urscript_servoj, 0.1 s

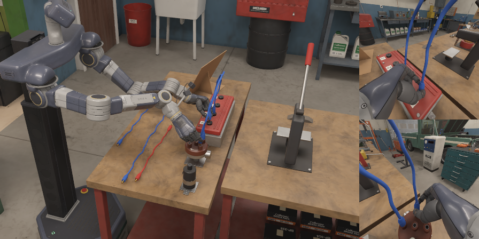R joints 11 94 -104 61 49 -65 134, 730 -69 152, 50 33 -80, 57 -82 1, 4, tips 15 34 124, 15 61 125, 7 45 63, -10 43 56, -22 42 51. L joints 6 53 -33 69 -11 -79 101, 721 150 136, 58 -28 -77, -43 -90 0, 4, tips 16 -33 124, 16 -60 125, 6 -46 63, -10 -43 56, -22 -42 50. Torso joints 584. Base. Camera 1040 -1425 1137, -24 81 -54, 96 29 1
servoj([0.1901, 1.6366, -1.8237, 1.0698, 0.8483, -1.1319, 2.3405]) # right
rq_move(245) # right
set_thumb([0.015, 0.034, 0.124]) # right
set_index([0.015, 0.061, 0.125]) # right
set_middle([0.007, 0.045, 0.063]) # right
set_ring([-0.010, 0.043, 0.056]) # right
set_little([-0.022, 0.042, 0.051]) # right
servoj([0.0997, 0.9206, -0.5719, 1.2045, -0.1950, -1.3711, 1.7705]) # left
rq_move(244) # left
set_thumb([0.016, -0.033, 0.124]) # left
set_index([0.016, -0.060, 0.125]) # left
set_middle([0.006, -0.046, 0.063]) # left
set_ring([-0.010, -0.043, 0.056]) # left
set_little([-0.022, -0.042, 0.050]) # left
set_torso([0.584])
set_base([0.000, 0.000, 0.0000])

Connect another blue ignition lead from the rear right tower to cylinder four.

servoj([0.1871, 1.6288, -1.8259, 1.0645, 0.8423, -1.1277, 2.3440]) # right
rq_move(255) # right
set_thumb([0.016, 0.049, 0.119]) # right
set_index([0.018, 0.046, 0.120]) # right
set_little([-0.021, 0.041, 0.052]) # right
servoj([0.1002, 0.9144, -0.5728, 1.1999, -0.1986, -1.3625, 1.7737]) # left
rq_move(255) # left
set_thumb([0.017, -0.048, 0.119]) # left
set_index([0.019, -0.045, 0.120]) # left
set_middle([0.006, -0.045, 0.063]) # left
set_little([-0.021, -0.042, 0.051]) # left
set_base([0.000, 0.000, -0.0001])
